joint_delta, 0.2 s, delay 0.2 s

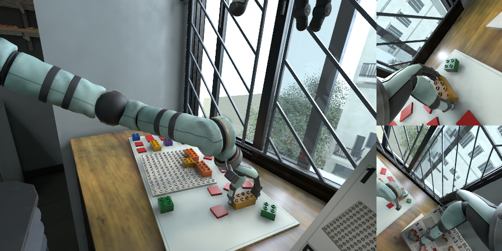R joints 129 79 -79 118 -119 102 -143, 470 -171 402, 0 0 -100, 100 0 0, 81, tips 13 -10 103, 18 89 104, 3 90 105. L joints 73 14 -58 65 51 -82 83, 625 -38 29, 0 0 -100, -100 10 0, 59, tips 13 -4 105, 20 -75 105, 5 -75 105. Torso joints 188. Camera 296 -316 356, 47 82 -33, 88 -48 5

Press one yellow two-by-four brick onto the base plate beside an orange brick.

R502499500499500502500500t500500500 L485584521656564396552484t502464493i499517499m500519496
